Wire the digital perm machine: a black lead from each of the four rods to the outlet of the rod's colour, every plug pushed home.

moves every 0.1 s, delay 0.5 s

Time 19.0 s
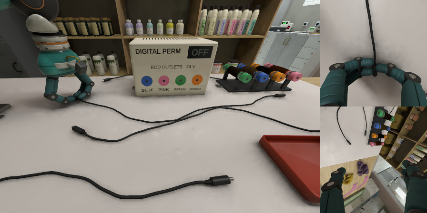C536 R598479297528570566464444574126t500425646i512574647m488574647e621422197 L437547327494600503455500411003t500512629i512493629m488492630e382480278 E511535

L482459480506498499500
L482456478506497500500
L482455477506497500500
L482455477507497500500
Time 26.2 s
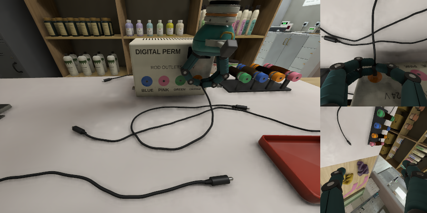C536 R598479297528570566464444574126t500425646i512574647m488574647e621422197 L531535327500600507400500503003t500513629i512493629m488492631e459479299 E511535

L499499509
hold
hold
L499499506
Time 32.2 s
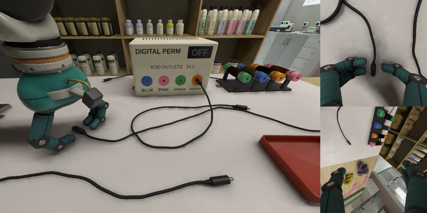C536 R598479297528570566464444574126t500425646i512574647m488574647e621422197 L459548293493600503456500410028t500524630i512479630m488478630e388490281 E511535

Lt500496500i500505501m500505500
Lt500496500i500505501m500505500
L499501500t500496500i500505501m500505500
Lt500495499i500505500m500505499
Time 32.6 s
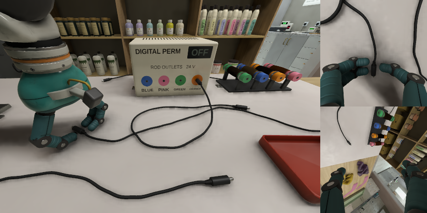C536 R598479297528570566464444574126t500425646i512574647m488574647e621422197 L459548293493600503456500410020t500520630i512484630m488482631e388490281 E511535

Lt500497498i500502499m500503498
Lt500491494i500507496m500508496
L500499500t500485490i500512493m500512493
L500494500t500484489i500513492m500513492
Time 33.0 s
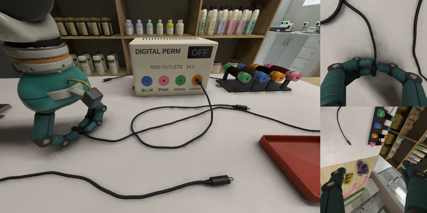C536 R598479297528570566464444574126t500425646i512574647m488574647e621422197 L459548293493600503456500410008t500515630i512491630m488489631e388490281 E511535

L501487501501500499500t500485490m500513492
L503481502501501498500t500485490i500512493
L507477504502505497500
L513474508505509496500
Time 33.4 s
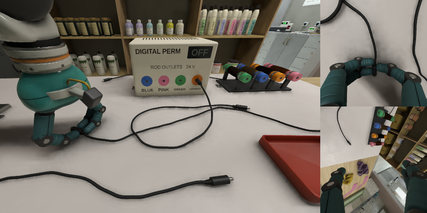C536 R598479297528570566464444574126t500425646i512574647m488574647e621422197 L458548293493600503456500410004t500513630i512493630m488491631e388489281 E511535

L521474512509514494500
L528475515512519494500
L534479517516522494500
L538483517518524494500
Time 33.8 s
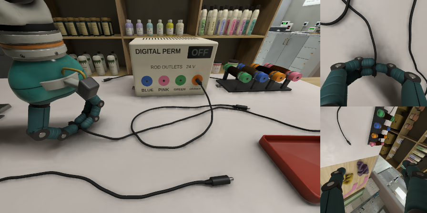C536 R598479297528570566464444574126t500425646i512574647m488574647e621422197 L459543294495600504456501410002t500512629i512494630m488492630e387487282 E511535

L540489516515525497500
L542494516511524500500
L542500515505524504500
L541505514500523508500
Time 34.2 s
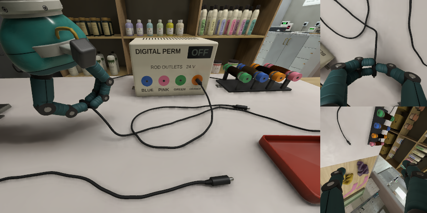C536 R598479297528570566464444574126t500425646i512574647m488574647e621422197 L467532298504599517439516422002t500512629i512494630m488492630e390483285 E511535

L539510514496522511500
L533513514492521513500
L524513516490518514500
L516512518489513513500
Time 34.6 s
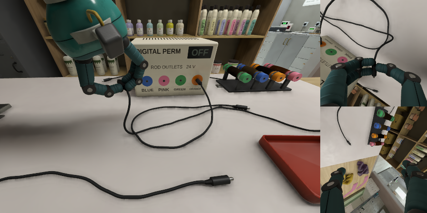C536 R598479297528570566464444574126t500425646i512574647m488574647e621422197 L485527306518592534418533454002t500512629i512494630m488492630e400483291 E511535

L508509517491508510500
L502506515494504507500
L499504511497502504500
L499502507
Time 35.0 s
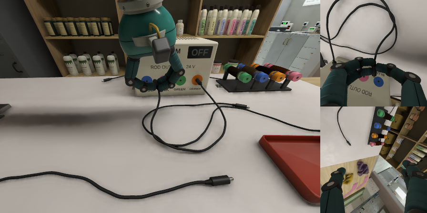C536 R598479297528570566464444574126t500425646i512574647m488574647e621422197 L501530312514596523403518483002t500512629i512494630m488492630e418482299 E511535

hold
L500500501
hold
hold
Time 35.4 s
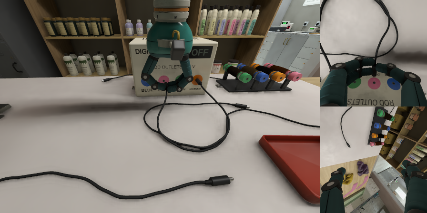C536 R598479297528570566464444574126t500425646i512574647m488574647e621422197 L506534318501600509400501496002t500512629i512494630m488492630e431481301 E511535

hold
hold
hold
L499501503
